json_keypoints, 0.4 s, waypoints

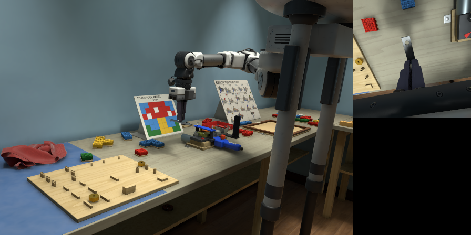R 557 128 163, 0 0 -100, 9 -100 0, 3. Base. Camera -254 925 397, 71 -68 -20, -68 -73 7
{"arm": {"points": [557.7, 127.4, 282.8, 556.3, 139.1, 162.9, 558.5, 116.2, 162.8]}, "base": [0.0, 0.0, 0.000]}

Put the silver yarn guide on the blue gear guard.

{"arm": {"points": [595.2, -36.8, 301.4, 593.5, -26.9, 181.4, 595.1, -46.9, 181.4]}}
